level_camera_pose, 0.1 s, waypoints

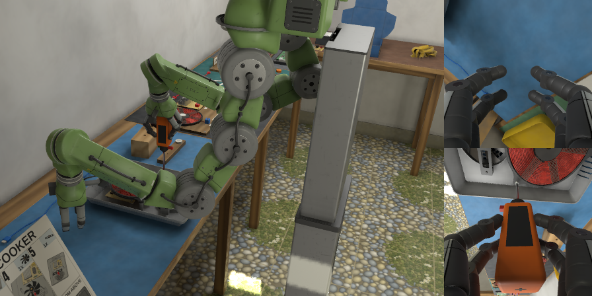R -148 709 1470, 6 94 34, -98 -2 22, 34, tips 19 -24 145, 18 26 146, -18 26 146, -18 -25 145. L -341 764 1051, -12 96 26, 33 29 -90, 30, tips 19 23 147, 18 -23 147, -18 -23 146, -18 23 147. Base. Camera 925, 3 46 89, 100 -6 0
R463677618506594534402498522034t500500500i500500500m500500500r500500500 L415691513488596526533529410030t500500500i500500500m500500500r500500500 B500500500

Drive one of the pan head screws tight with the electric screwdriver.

R463679618506594534402498522020t500538478i500445461m500446462r500552464 Lt500499500r500499500
